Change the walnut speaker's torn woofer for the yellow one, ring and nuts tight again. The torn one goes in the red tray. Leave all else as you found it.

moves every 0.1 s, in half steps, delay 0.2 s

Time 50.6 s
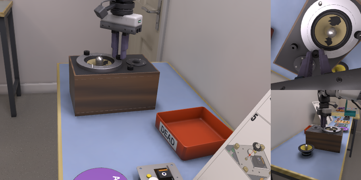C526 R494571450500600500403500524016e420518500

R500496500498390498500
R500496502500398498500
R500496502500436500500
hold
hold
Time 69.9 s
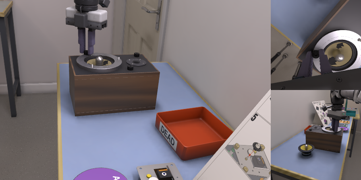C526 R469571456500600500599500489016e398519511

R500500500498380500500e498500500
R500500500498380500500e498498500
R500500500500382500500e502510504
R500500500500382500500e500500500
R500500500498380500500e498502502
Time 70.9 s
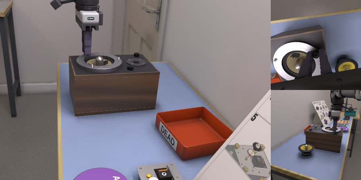C526 R469571456500600500447500585016e398518511

R500498500498380500500e500502500
R500498502500380500500e496496500
R500498500500382498500e498502502
R500498502500380498500
R500498502498398500500
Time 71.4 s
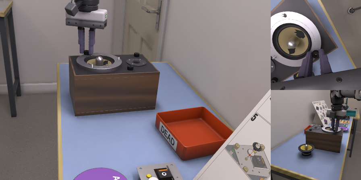C526 R469571456500600500401500489016e398518511

R500498502500446500500e494484496
R500498502500484500500
hold
hold
R500500500
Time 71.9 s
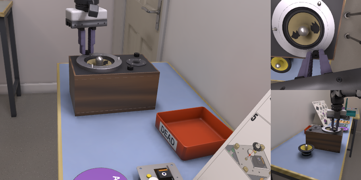C526 R469571456500600500416500445016e396515510

hold
hold
hold
R500500500500500500510
R500500500500500500509
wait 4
R500500500500512500500
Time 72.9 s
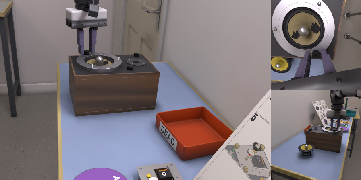C526 R469571456500600500416500445025e397515510

R500500500502554500500
R500500500502598500500
R500500500500616500500e513548513
R500500500500618500500
R500500500500618500500
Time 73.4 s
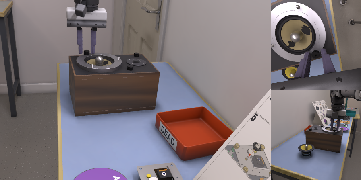C526 R469571456500600500400500503025e398521512

R500500500502620500500e515544507
R500500500502620500500e506516502
R500500500502618500500
R500498500500618500500e498496500
R500500500500618500500e498496500
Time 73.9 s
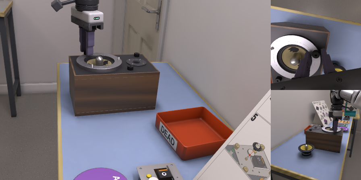C526 R469571456500600500459500591025e401529513

R500500500500618500500e502504500
R500500500500620500500e500500500
R500500500502620500500
R500500500502618500500e498496500
R500502500500618500500e500498498
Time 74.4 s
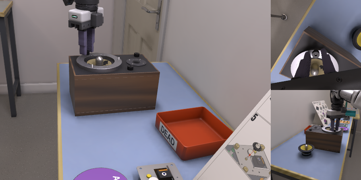C526 R469571456500600500564500576025e401529513

R500500500500620500500e498496500
R500500500500620500500e500500500
R500500500502618500500e502502500
R500500500502618500500e500498500
R500500500500620500500
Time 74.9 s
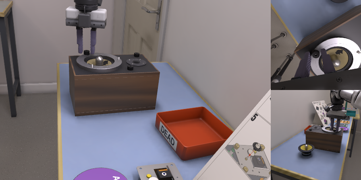C526 R469571456500600500597500476025e401529513

R500500500500620500500e498498500
R500500500502608500484
R500498500502564500500
hold
hold
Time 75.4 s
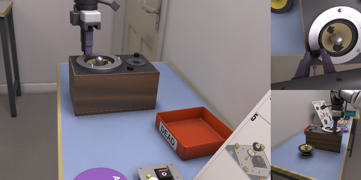C526 R469571456500600500537500407025e401530513

R500500500500500500500
hold
R500500500500488500500
R500500500500446500500
R500500500498404500500e486462495
R500500500498384500500
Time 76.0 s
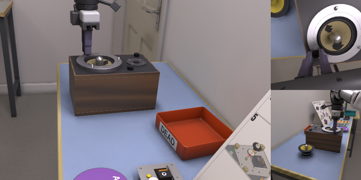C526 R469571456500600500544500410016e401529513

R500500500498380500500
R500500500500382500500
R500500500500382500500e492484497
R500500500500380500500
R500500500498380500500e500502500
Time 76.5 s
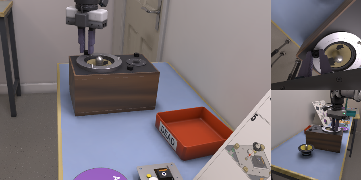C526 R469571456500600500600500496016e398519511

R500500500498380498500e498500500
R500500500500382498500e500504502
R500500500500382500500e498494498
R500500500498380500500e500502500
R500500500498380500500e498502502
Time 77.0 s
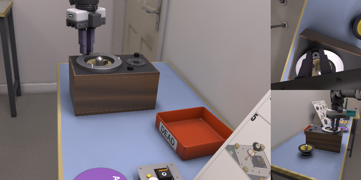C526 R469571456500600500547500588016e398517511

R500500500498382500500e502506502
R500500500498382500500e498498500
R500500500498380500500e500502500
R500500502500380500500e498498500
R500500502500380500500e500502502
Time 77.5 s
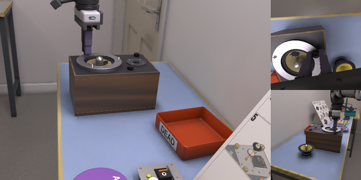C526 R469571456500600500441500581016e398518511

R500500500500380498500e500504502
R500500500500382498500e498502502
R500500502498382500500
R500500502498392500500
R500500502500434500500
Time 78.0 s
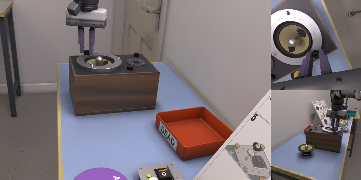C526 R469571456500600500402500482016e397516510

hold
hold
R500500502500500500510
R500500502500500500509
hold
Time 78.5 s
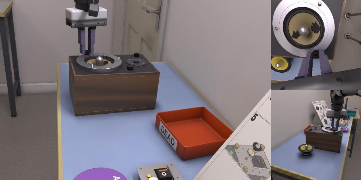C526 R469571456500600500417500445016e396512509

hold
hold
hold
hold
R500500498502532500500
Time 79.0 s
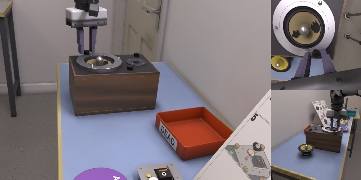C526 R469571457500600500417500444025e396512509

R500500498502580500500e511536513
R500500500500610500500
R500500500500618500500
R500500500502618500500e515548511
R500500498502618500500
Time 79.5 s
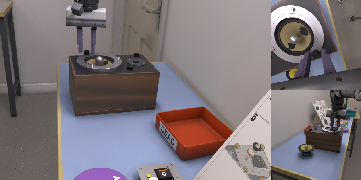C526 R469571456500600500401500514025e398521512

R500502500502618500500
R500500500500620500500e502510502
R500500500500620500500
R500500500502618500500e500494498
R500500500502618500500e500494498
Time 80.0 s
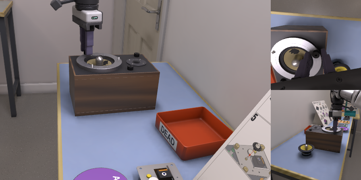C526 R469571456500600500469500595025e401529513

R500498500500618500500e500500500
R500500500500620500500e500502500
R500502500502620500500e502504500
R500500500502618500500e500498500
R500500500500618500500
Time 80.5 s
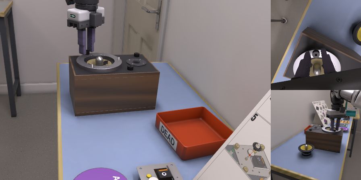C526 R469571456500600500572500569025e401528513

R500500500500618500500e498498500
R500500500500620500500e500496498
R500498500502620500500e500494498
R500500500502618500500e502498498
R500502500502618500500e502504500
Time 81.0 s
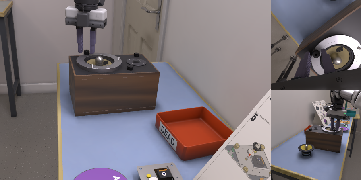C526 R469571456500600500594500465025e401528513

R500500500500618500484e500496498
R500500500500588500500
R500500500500540500500
hold
hold
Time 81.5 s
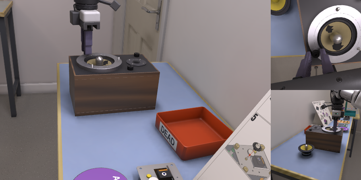C526 R469571456500600500537500407017e401529513

R500500500500468500500
R500500500500420500500
R500500500500390500500
R500498502500382500500
R500498502500382500500e485450489
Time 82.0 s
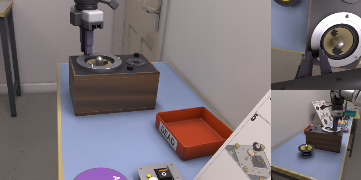C526 R469571456500600500577500436016e399524513

R500498502498382500500e492474493
R500498502498380500500e496488496
R500498502498380500500e498500500
R500498502500382500500e498496500
R500498502500382500500e502506502
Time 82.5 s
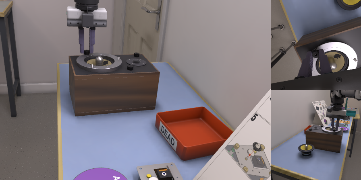C526 R469571456500600500591500541016e398518511

R500498502500380500500e498496500
R500496502500380500500e500500500
R500496502500380500500e498494498
R500496502500380500500e498498500
R498498500500380500500e498502502
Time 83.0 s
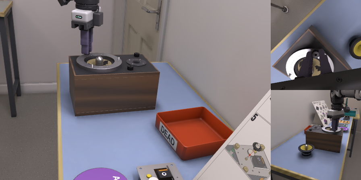C526 R470571456500600500503500600016e398517511

R500500500500382500500e502506502
R500500500498382500500e498498500
R498500500498380500500e498498500
R500500500500380500500e502506502
R500500500500382500500e500500500
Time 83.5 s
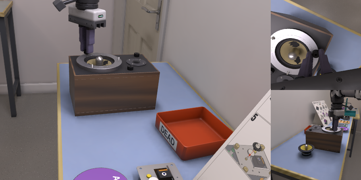C526 R469570456500600500411500546016e397517511

R500498500500382500500
R500498500500382500500
R500498500500412500500e491468489
R500500500498460500500
R500502500498490500500
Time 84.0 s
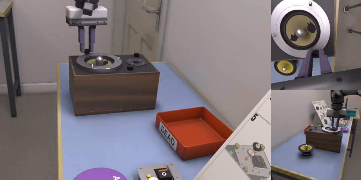C526 R469570456500600501415500448016e396511509

R500500500
hold
R500496500500508500500
R500492500500518500500
R508484503502538500500
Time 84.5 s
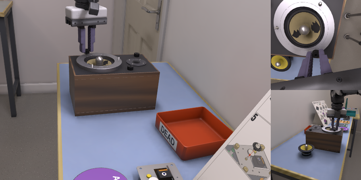C526 R469570456500600500416500446016e396512509

R518480505502562500500
R529484508500580500500
R539492511500590500500
R545498513502594500500e542542501
R545500513502594500500
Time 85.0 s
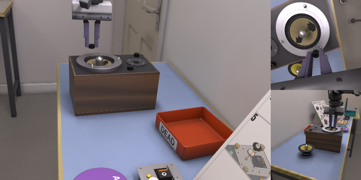C526 R475566458500600499400500503016e401517509

R545500513502594500500
R545500513502594498500
R545502513500594500500
R545504513500596500500e531514488
R543512513502596500500e523502488
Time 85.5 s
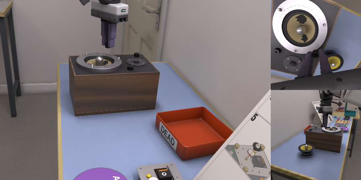C526 R488566462500600500439500579016e412526508

R537520511502594500500e523510490
R527526508500588500500
R514530505500576500500
R504528500500558498500
R500518498500538498500
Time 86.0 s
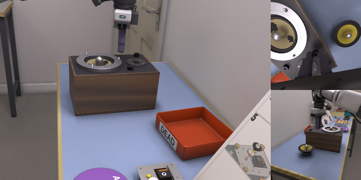C526 R496572465500600500517500598016e418530506

R498510500500520500500
hold
hold
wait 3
R500502500
hold
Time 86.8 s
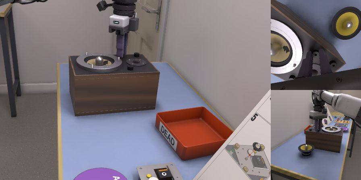C526 R496574464500600500535500594016e418532506

hold
R500502500500500500513
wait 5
R500498500500502500500
R500494500500512500500
R500486500500524500500
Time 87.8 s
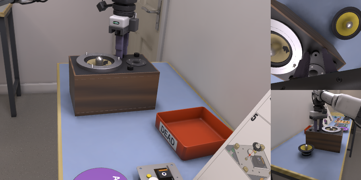C526 R496574464500600500536500593029e417532506

R500474496500542500500e500476494
R499468490502560500500e501464490
R494470475502574500500e509478489
R491478461500582502503e513496491
R492488453500584502500e515502491
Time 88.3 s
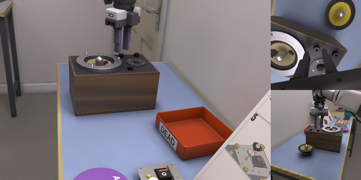C526 R495568462500600501573499568029e418527505

R490496451500586500500e509482489
R488500449500586500500e511482487
R488500449500586500500e517502489
R490502449500586502500
R490500451500584502500
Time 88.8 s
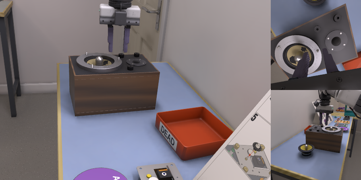C526 R492566448500600500600500494032e422526502

R489498455500576500500e511484487
R491500461500566500500e507482488
R494500473500546500500e509494491
R497502484500528500500
hold
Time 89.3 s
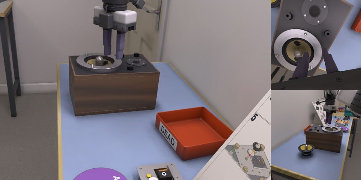C526 R490566437500600500576500435032e426525499

hold
R500500500500500500500
R500508500
R500516500
R500524502
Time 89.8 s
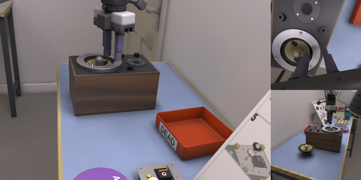C526 R490567436500600500572500431032e426525498

R500528502
R500526500
R500520500
R500512500
hold
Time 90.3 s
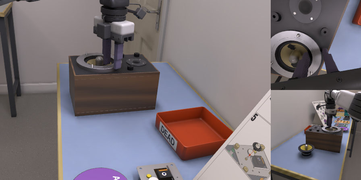C526 R490574437500600500572500431032e426528499

hold
R500498500500500500480
hold
R500500500
hold
hold
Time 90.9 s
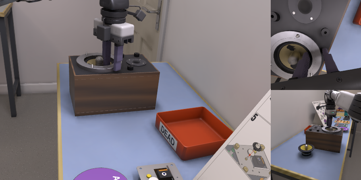C526 R490574437500600500572500431026e426529499

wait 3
R500494500
R500486500
R500480500
R498476500
R498474500
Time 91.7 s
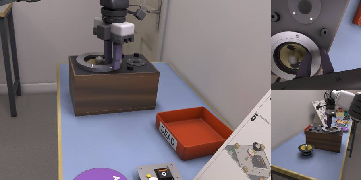C526 R490572437500600500572500431022e426528499

R500474498
R503470488
R508468473
R518478445
R526492418
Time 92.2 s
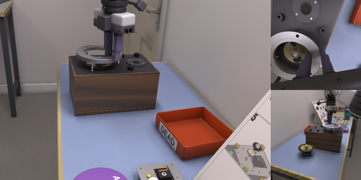C526 R490565435501600500572500431022e428524496

R530500402
R530504398
R532516400
R529532404
R527556416
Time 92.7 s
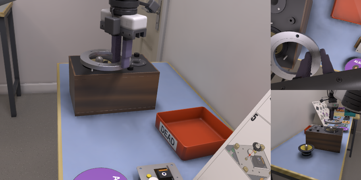C526 R498564411500600500572500431022e443522478

R521576433
R513592459
R506600480
R500600494
R498592498
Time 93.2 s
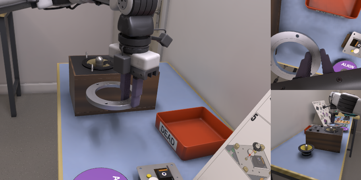C526 R504584393500600500572500431022e452532467

R498572500
R498550502
R498528502
R500514502
R500508500
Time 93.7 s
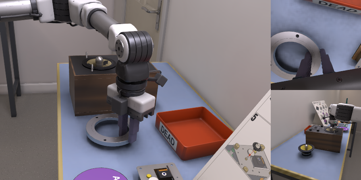C526 R504604393500600500572500431022e453541468

R500506500
R500504500
hold
hold
R500498500
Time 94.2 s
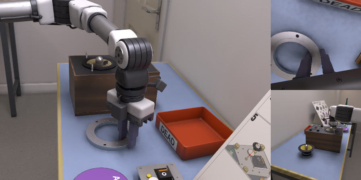C526 R504606393500600500572500431022e454541468

hold
hold
hold
R500500500500500500510
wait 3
R500498500
R500488500
R498470500
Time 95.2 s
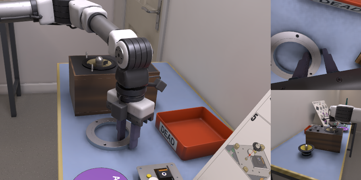C526 R504606393500600500572500431032e454541468

R500446500
R500424502
R500408502
R497402508
R490406521
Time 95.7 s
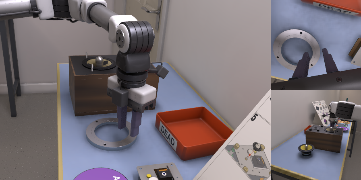C526 R503592393500600500572500431032e452533468

R483416541
R475432560
R468450576500500502504
R463466585
R461480589
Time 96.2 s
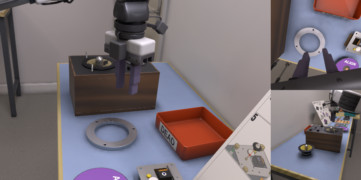C526 R499570403501600500572500431032e444523477

R459492591
R459498591
R461500591
R461500589
R464500581
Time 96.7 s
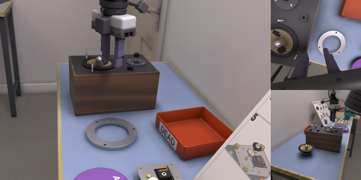C526 R488566428500600500572500431036e427523497

R471502566
R481502545
R490502525
R495502510
hold
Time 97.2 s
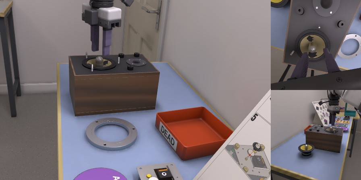C526 R480566445500600500572500431036e415526506

hold
R502510500500500500497
R502522500
R500532500
R500536498
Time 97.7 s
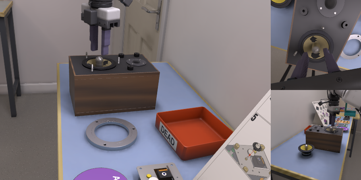C526 R480568446500600500572500431036e415527506

R500532498
R500526500
R500514500
R500504500
hold
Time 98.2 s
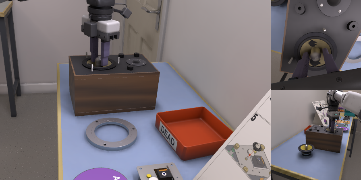C526 R480576446500600500572500431033e415530507

R500500500500500500481
hold
hold
hold
hold
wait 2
